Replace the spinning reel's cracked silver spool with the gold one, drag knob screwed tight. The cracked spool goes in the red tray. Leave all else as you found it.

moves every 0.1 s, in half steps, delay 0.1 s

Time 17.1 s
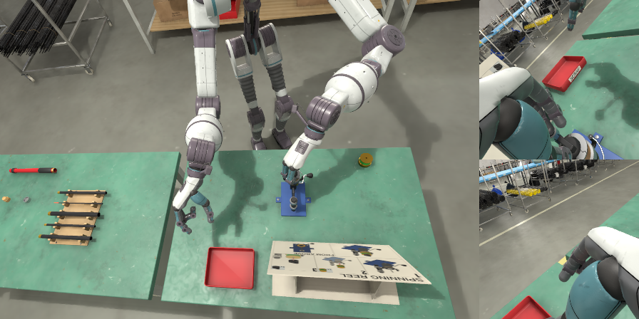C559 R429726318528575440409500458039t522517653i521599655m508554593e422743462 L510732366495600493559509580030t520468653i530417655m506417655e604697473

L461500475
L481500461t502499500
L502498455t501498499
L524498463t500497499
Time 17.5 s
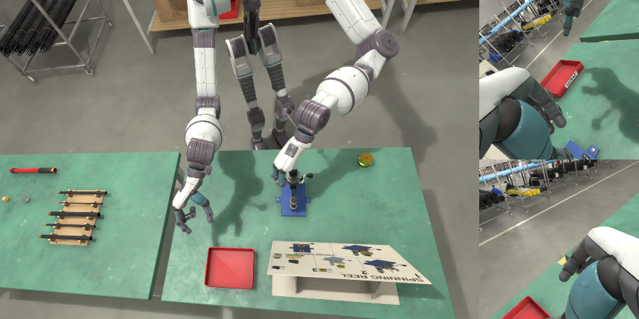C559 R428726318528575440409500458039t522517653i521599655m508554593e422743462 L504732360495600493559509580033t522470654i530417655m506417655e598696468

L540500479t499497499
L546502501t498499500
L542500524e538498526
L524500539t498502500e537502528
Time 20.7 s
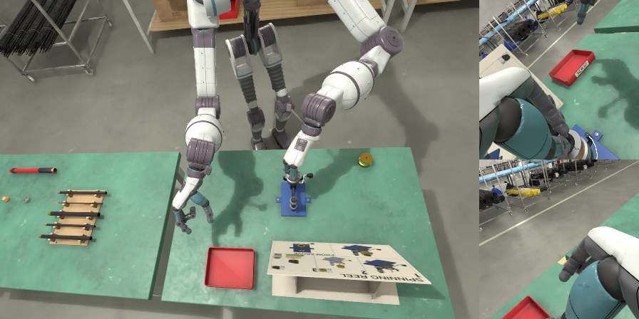C559 R428726318528575440409500458039t522517653i521599655m508554593e422743462 L512732367496600492538509592004t521453653i530431655m506427654e603702476

L498504499501432498500
L498504499499430497500e444526482
L498504499500430496500
L499504497502432497500
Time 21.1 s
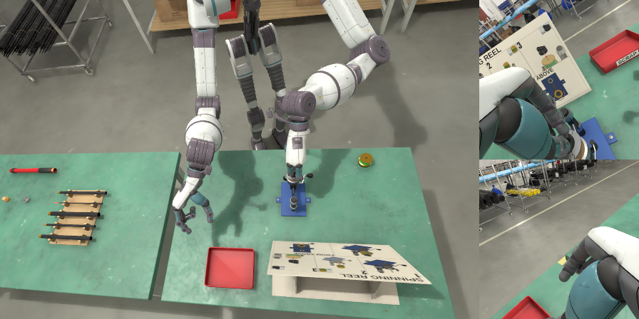C559 R428726318528575440409500458039t522517653i521599655m508554593e422743462 L512732367500600491489509599004t521453653i530431655m506427654e591708473

L499504497502432497500
L500502500502436497500e426510472
L500498500500458496500
L501492498
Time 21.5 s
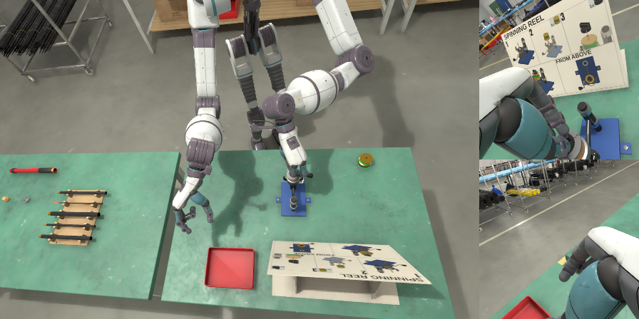C559 R428726318528575440409500458039t522517653i521599655m508554593e422743462 L512732366503600492447508584004t522454653i530431655m506427654e578711468

L503482499
L502474501
L499480502500500500500
hold
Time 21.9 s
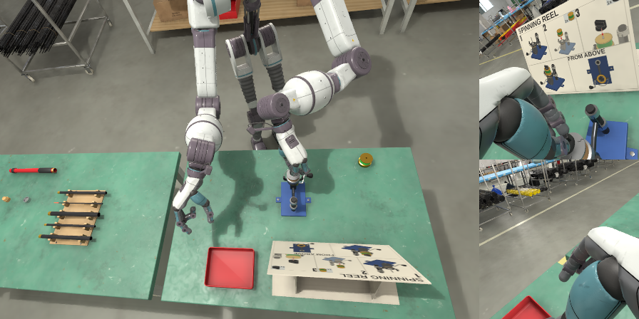C559 R429726318528575440409500458039t522517653i521599655m508554593e422743462 L513728366505600492444509583004t521454653i530431655m506427654e578709466

L498500499m501504499
hold
R503500502 L503498499
R516500512500498500500 L514486503
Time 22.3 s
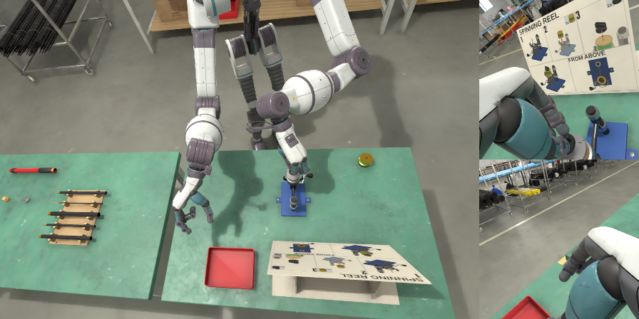C559 R428726318528575440409500458039t522517653i521599655m508554593e422743462 L512728366505600492444509583004t521453653i530431655m506427655e577709466

R531500522500494500500 L531472506
R545500535500492500500e502512524 L550460510e541482505
R556500543502490501500e504514530 L565456514500498500500e551480511
R568502550502486501500e508518534 L580458518491494500500e562490524
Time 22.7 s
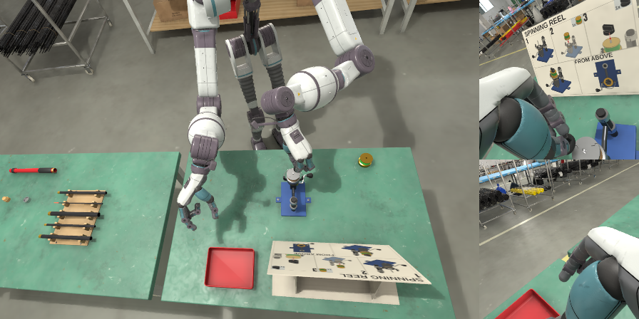C559 R435726323530575442411500454039t522517653i521599655m508554593e423745466 L520721368505600492444510582004t521454653i530431655m506427655e585706468

R575502554500484500500e513520537 L591466522485490498500e569502540
R577502558500484500500e512520539 L599474524482486499500e573506549
R579500559500484500500e513516537 L602470524480486498500e571500552
R577502558501484498500e514514536 L601474525481488496500t504483494m500505498e571500557
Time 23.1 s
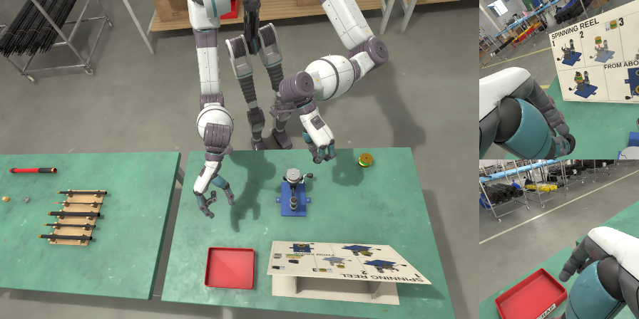C559 R451726335536575445417499445039t522517653i521599655m508554593e426749475 L539714372507598481438519576004t521454653i530431655m506427655e600707478

R577504558501484498500e515514534 L599476524481488496500e568500559
R578502556503484499500e496510528 L599474524480486498500e565498560
R579502559502484501500e471502518 L599474524480486498500e562494561
R577500558500484500500e474502517 L599476524481486496500e559494561
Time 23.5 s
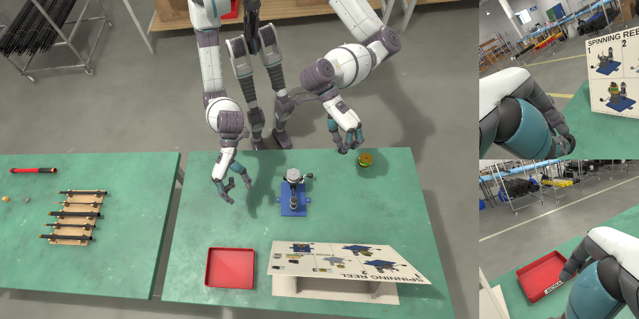C559 R467726348542576450423500436039t522517653i521599655m508554593e425751481 L560708377511594468432530567004t521454653i530431655m506427654e614706490

R577502558501484498500e496506523 L599476524481486496500e556494564
R577502555501484498500 L599474524482488499500e555492566
R575502554502484501500 L600474523482488499500e552490566
R569504553502484501500e503506515 L591480522483488497500e546490561
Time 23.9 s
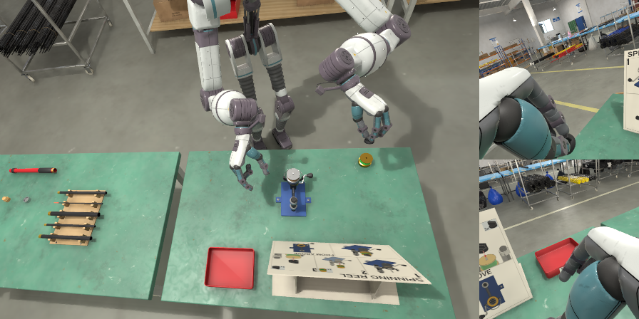C559 R484726360547575454430499428039t522517653i521599655m508554593e426753486 L581702382515589457427539556004t521454653i530431655m506427654e625705504

R563500547501486498500e493502508 L583478520483488497500e539488557
R554504538501486498500e494500506 L572480518485490498500e533490551
R549506530501486498500e483496497 L565482514485490498500e527490545
R544510523e489496496 L558488512488492498500
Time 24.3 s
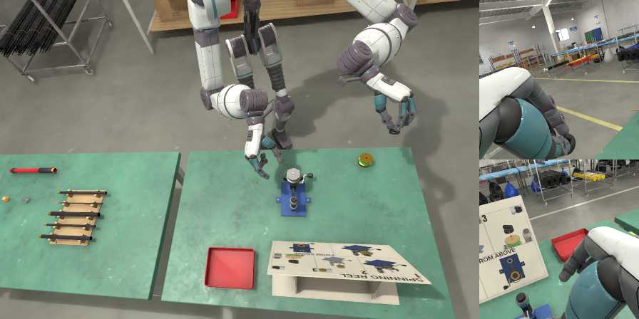C559 R496727370551576459438500422039t522517653i521599655m508554593e424753487 L598697386520583448424546545004t521454653i530431655m506427654e632702515

R538514515500496500500 L549490512492494498500
R529518505 L537490507494494499500
R520518498 L528492507494496499500
R507512495 L514496503
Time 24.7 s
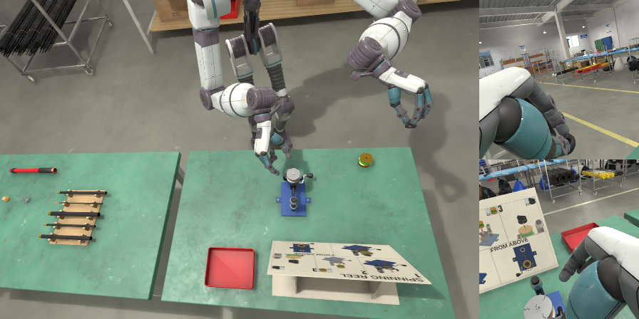C559 R504730373552576461440499420039t522517653i521599655m508554593e426753488 L607695388523580444422550538004t521454653i530431655m506427654e635701521

hold
L500500500
hold
hold
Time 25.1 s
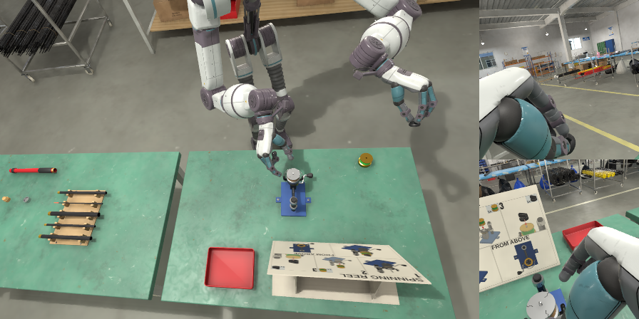C559 R504731372552576461440500420039t522517653i521599655m508554593e426753488 L609695388524579443422551538004t521454653i530431655m506427654e636701522

hold
R512516491
R525532484
R531540481e512502495
R527538481e494496483
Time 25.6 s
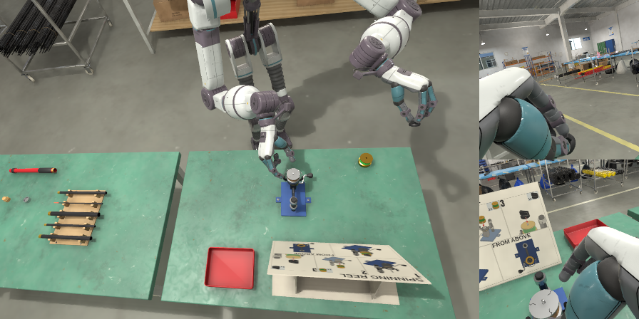C559 R508735370552576461440500420039t522517653i521599655m508554593e428754488 L608695388524579443422551538004t521454653i530431655m506427654e636701521

R521532484500500500500e483492477
R514524487e482490478
R508514493e488494489
hold
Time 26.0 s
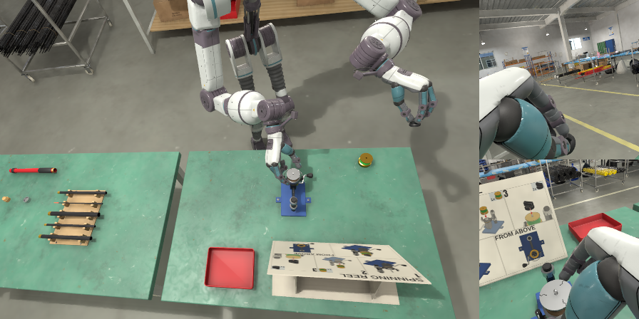C559 R512741367552576461440500420039t522517653i521599655m508554593e425752484 L609695388524579443422551538004t521454653i530431655m506427654e636701521

hold
hold
hold
Rt500502500i500498500 Lt505483494m500504498
Rt500506500i500495500
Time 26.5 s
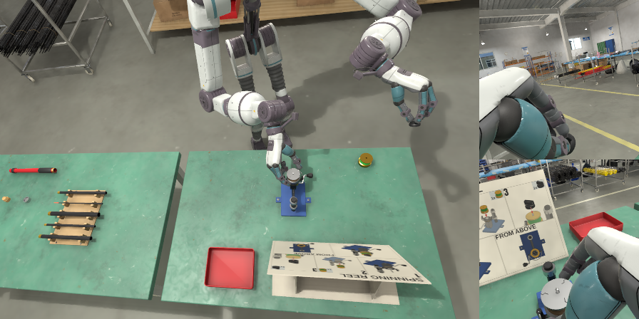C559 R512741367552576461440500420039t522517653i521599655m508554593e425752484 L609695388524579443422551538004t521454653i530431655m506427654e636701522

Ri500495500
Rt500504500i500495500
Rt500503500i501495500
Rt500503500i501494500
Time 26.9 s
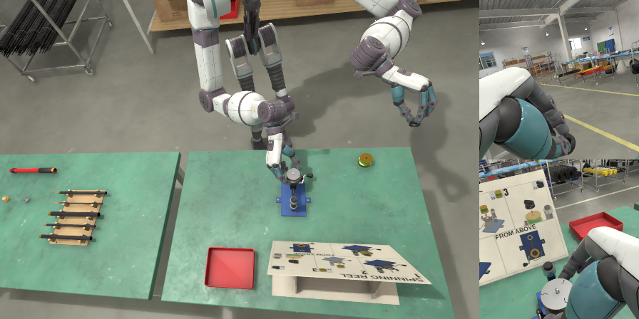C559 R512741367552576461440500420030t522523653i522593655m508554593e425752484 L609695388524579443422551538004t522454653i530431655m506428654e636701522

Rt500503500i501494500
Rt500499500i500499500
Rt500506499i500493499m500500499
Rt501513498i501487497m500500496
Rt501518497i502482496
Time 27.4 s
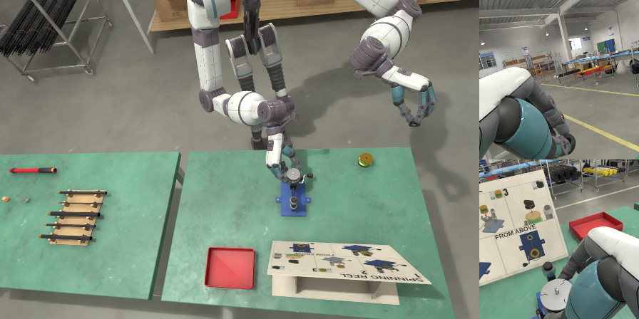C559 R512741367552576461440500420027t521525653i522590655m508554592e425752484 L609695388524579443422551538004t522454653i530431655m506428654e636701521

R500494500t501516497m500500496
R499484502t501517497i503482496m500500496
R500474500m500500496
R502468501m500500496
